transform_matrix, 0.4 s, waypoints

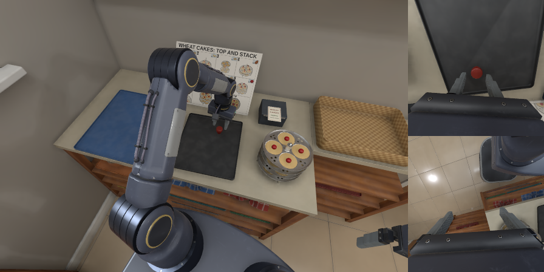R 243 -315 266, 0 0 -100, 0 100 0, 110. L 566 218 64, 0 0 -100, 0 100 0, 46. Base. Head 27 54. Camera 37 33 740, 52 27 -81, 45 -89 0
right matrix: -1.000 0.000 -0.002 0.243 0.000 1.000 0.001 -0.315 0.002 0.001 -1.000 0.266; gripper: 0.110
left matrix: -1.000 -0.003 0.001 0.566 -0.003 1.000 -0.003 0.218 -0.001 -0.003 -1.000 0.064; gripper: 0.046
base: 0.000 0.000 0.000
head: 0.471 0.942

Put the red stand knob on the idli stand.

right matrix: -1.000 0.000 -0.001 0.243 0.000 1.000 0.001 -0.315 0.001 0.001 -1.000 0.266
left matrix: -1.000 -0.003 0.000 0.565 -0.003 1.000 -0.003 0.220 0.000 -0.003 -1.000 0.025
